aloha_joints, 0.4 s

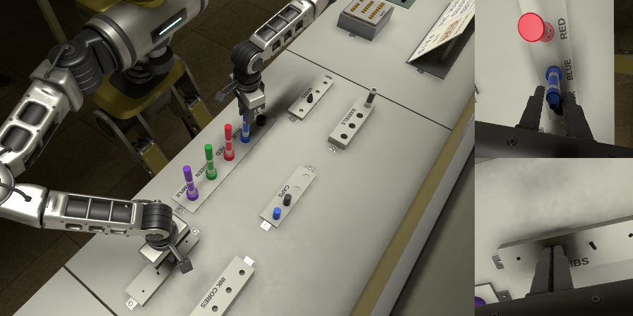R joints 89 73 -114 111 -99 68 -140, 370 -348 35, 0 0 -100, -1 -100 0, 3. L joints 94 27 -103 127 -94 79 166, 294 58 118, 0 0 -100, -91 41 0, 26. Torso joints 362. Base. Camera 667 -479 906, -33 43 -84, 80 60 0
[1.646, 0.470, -1.793, 2.219, -1.634, 1.379, 2.892, 0.24, 1.561, 1.277, -1.985, 1.935, -1.729, 1.181, -2.443, 0.02, 0.362, 0.000, 0.000, 0.000]

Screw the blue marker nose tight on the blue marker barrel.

[1.645, 0.470, -1.792, 2.220, -1.634, 1.380, 2.888, 0.13, 1.561, 1.277, -1.985, 1.935, -1.729, 1.181, -2.443, 0.00, 0.362, 0.000, 0.000, 0.000]
